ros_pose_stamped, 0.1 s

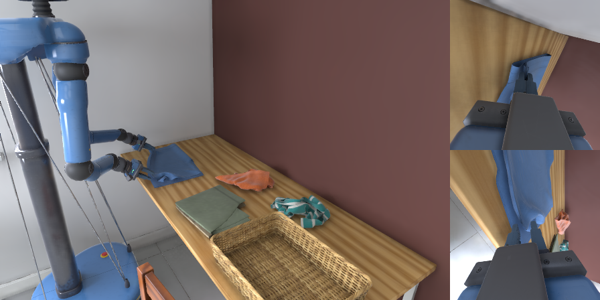R 367 -29 41, 83 0 -56, 56 -7 83, 25. L 490 345 31, 82 1 -57, 57 6 82, 4. Base. Camera 18 -1488 805, 44 81 -39, 88 -48 0
right_pose: {position: {x: 0.3671, y: -0.0289, z: 0.0410}, orientation: {x: 0.644, y: 0.603, z: 0.344, w: 0.321}}
right_gripper: {position: 0.0252}
left_pose: {position: {x: 0.4897, y: 0.3447, z: 0.0308}, orientation: {x: 0.607, y: 0.646, z: 0.320, w: 0.334}}
left_gripper: {position: 0.0042}
base: {forward: 0.0000, left: 0.0000, turn_left: 0.000}

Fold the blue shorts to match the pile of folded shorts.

right_pose: {position: {x: 0.3608, y: -0.0286, z: 0.0427}, orientation: {x: 0.648, y: 0.605, z: 0.340, w: 0.315}}
left_pose: {position: {x: 0.4896, y: 0.3447, z: 0.0311}, orientation: {x: 0.606, y: 0.646, z: 0.320, w: 0.335}}
left_gripper: {position: 0.0013}
